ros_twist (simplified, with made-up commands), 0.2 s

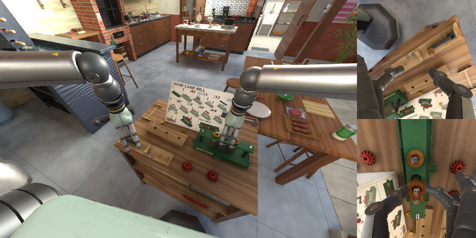R 556 -149 185, 1 -2 -100, -99 17 -1, 29, tips 0 -24 145, 23 77 145, 0 22 146, -23 79 145. L 415 316 235, 1 0 -100, 77 64 1, 46, tips 0 32 145, 23 -98 133, 0 -31 147, -23 -99 132. Base. Camera 133 19 677, 68 15 -72, 22 -98 0

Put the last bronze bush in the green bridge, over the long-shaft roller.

right_twist: {linear: {x: 0.003, y: -0.002, z: -0.091}, angular: {x: 0.00, y: 0.00, z: 0.00}}
right_gripper: {position: 0.014}
right_thumb: {thumb_x: 0.000, thumb_y: 0.000, thumb_z: 0.000}
right_index: {index_x: 0.000, index_y: 0.000, index_z: 0.000}
right_middle: {middle_x: 0.000, middle_y: 0.000, middle_z: 0.000}
right_ring: {ring_x: 0.000, ring_y: 0.000, ring_z: 0.000}
left_twist: {linear: {x: 0.002, y: 0.000, z: -0.001}, angular: {x: 0.00, y: 0.00, z: 0.00}}
left_gripper: {position: 0.047}
left_thumb: {thumb_x: 0.000, thumb_y: 0.000, thumb_z: 0.000}
left_index: {index_x: 0.000, index_y: 0.000, index_z: 0.000}
left_middle: {middle_x: 0.000, middle_y: 0.000, middle_z: 0.000}
left_ring: {ring_x: 0.000, ring_y: 0.000, ring_z: 0.000}
cmd_vel: {linear: {x: 0.000, y: 0.000}, angular: {z: 0.00}}
